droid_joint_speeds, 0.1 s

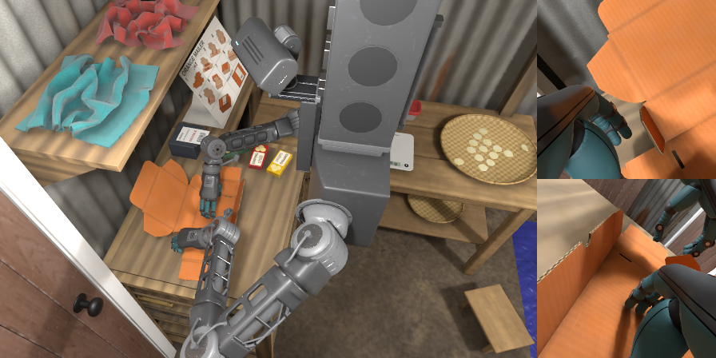R joints 18 30 -37 107 64 -77 -50, 417 -74 26, 1 1 -100, -1 100 1, 84, tips 15 -2 124, 21 96 125, 3 97 125, -12 97 121. L joints 62 52 -98 130 11 -74 98, 437 119 72, 14 -10 -99, -99 -4 -14, 52, tips 15 -14 124, 21 -80 125, 4 -80 125, -12 -81 122. Torso joints 746. Base. Camera 65 652 1216, 12 -59 -80, -98 -19 -2

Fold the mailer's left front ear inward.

[0.00, 0.00, 0.00, -0.01, 0.00, 0.00, -0.01, 0.14, 0.000, 0.000, 0.000, 0.000, 0.000, 0.000, 0.000, 0.000, 0.000, 0.000, 0.000, 0.000, -0.34, 0.39, -0.09, 0.43, -0.39, -0.13, 0.29, 0.46, 0.000, 0.000, 0.000, 0.000, 0.000, 0.000, 0.000, 0.000, 0.000, 0.000, 0.000, 0.000, 0.000, 0.000, 0.000, 0.00]
